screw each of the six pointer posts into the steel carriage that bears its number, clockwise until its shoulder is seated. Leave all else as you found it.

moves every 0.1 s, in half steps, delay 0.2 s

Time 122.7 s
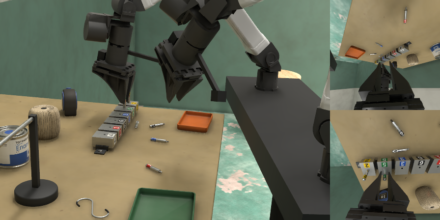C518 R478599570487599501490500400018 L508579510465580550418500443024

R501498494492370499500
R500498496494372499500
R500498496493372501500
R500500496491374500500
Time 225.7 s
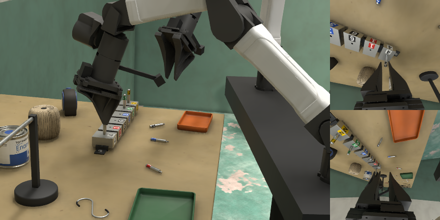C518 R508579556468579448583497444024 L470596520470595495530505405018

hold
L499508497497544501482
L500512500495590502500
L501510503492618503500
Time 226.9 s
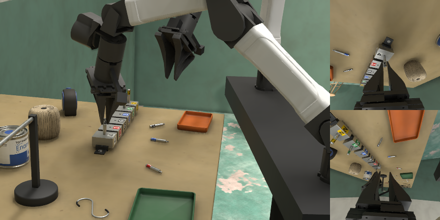C518 R508579556468579448583497444024 L469597520484595527406494465018

L499502497506378496500
L502494501508376497500
L498488499509374500500
L496488500511376500500
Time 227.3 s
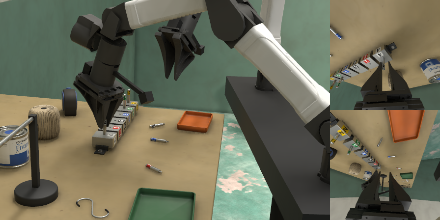C518 R508579556468579448583497444024 L470598519471595509468499405018

L495488502508396501482
L498496506504474502500
L498506499497556503500
L500508504494606504500
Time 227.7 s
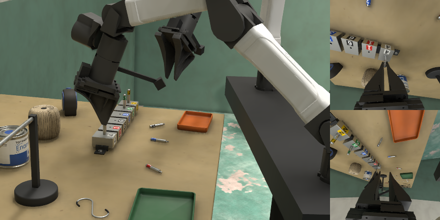C518 R508579556468579448583497444024 L469597519469595500511504401007

L499508502492624503500
L498504499490626502500
L499500502489626504500
L500500500491620505500
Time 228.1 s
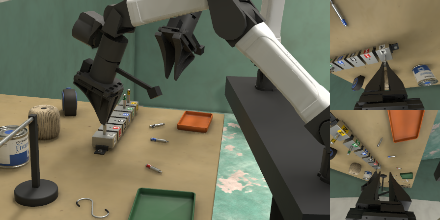C518 R508579556468579448583497444024 L469597520475595519433497426007

L499500497491602505511
L498502495492530503500
L497506492497446501500
L498510495503394497500
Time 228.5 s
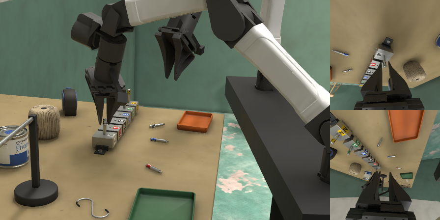C518 R508579556468579448583497444024 L469597520482595525409494459018

L502506496508378497500
L498494499510374498500
L500490500510374498500
L499486502509378500500
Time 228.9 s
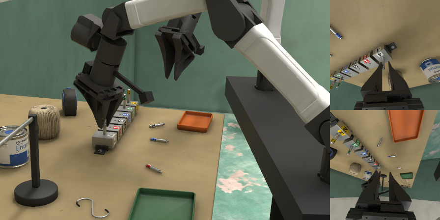C518 R508579556468579448583497444024 L469598519471595512458499409018

L496490500509390500500
L496498500506428501500
hold
hold
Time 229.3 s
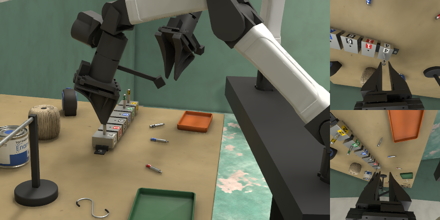C518 R508579556468579448583497444024 L469595519469595497528506404018

hold
L508516508496532498482
L513522516494566498500
L512520514494586499500
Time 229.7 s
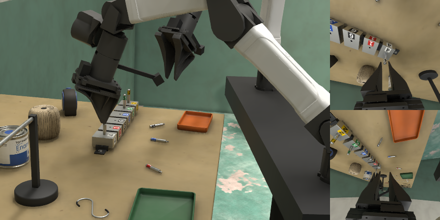C518 R508579556468579448583497444024 L469596520468595499517504402007

L510518513494592499500
L508518506494594499500
L506518501494586498500
L507518499495560496500
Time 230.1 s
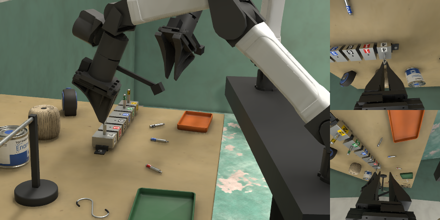C518 R508579556468579448583497444024 L469596520468594511467499406007

hold
L510518498498510495500
hold
hold
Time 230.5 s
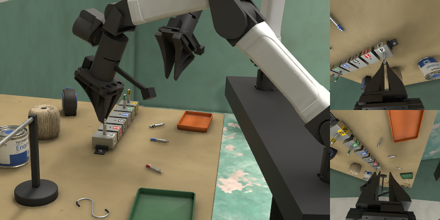C518 R508579556468579448583497444024 L468596521470594517445497416007

R499498528500500500500 L511518496498506495515
R500500555 L509510495498506495517
R503502569 L503476493500500500500
R506502566 L498436499505496509500
R509502550499498497500 L499420513507496514500
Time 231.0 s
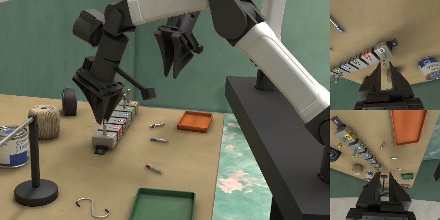C518 R507579566467579448583498444024 L469595520471594516445497417024

R509502534 L504424521508496517500
L512446523504496515500
L519468521504494511500
R507500503 L526486520503494508500
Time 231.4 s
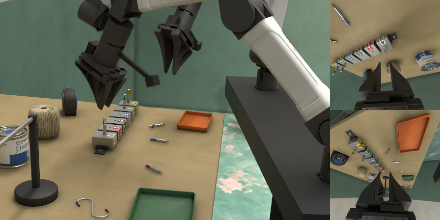C518 R508579572468579448583497444024 L470585523463591519447496415024

L531494520501492507500
L536498518501492507500
R506500502 L540498519501490507500
L547502518503488508500
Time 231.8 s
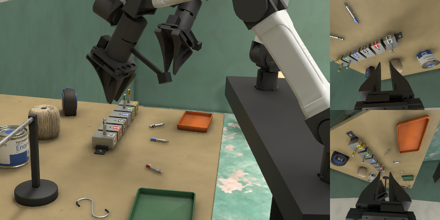C518 R508579572468579448583497444024 L475586527459589518451495413024

L553506519504486511500
L568514514505484513500
L578520512507484514500
L587534505507482514500
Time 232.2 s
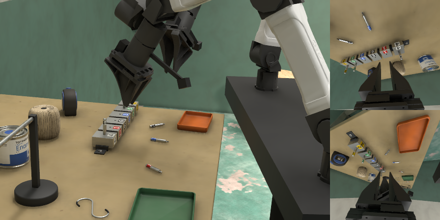C518 R508579572468579448583497444024 L486589530453587516459495409024

L586548498508482512500
L564562493503486508500
L535566494
L516554498
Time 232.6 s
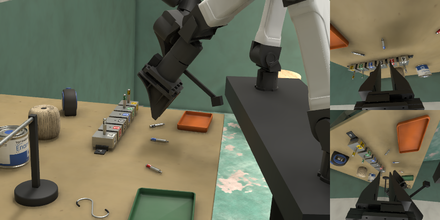C518 R508579572468579448583497444024 L502599530446583514469496405024

L506540496
L504528495
L507522494497498497500
L505516493
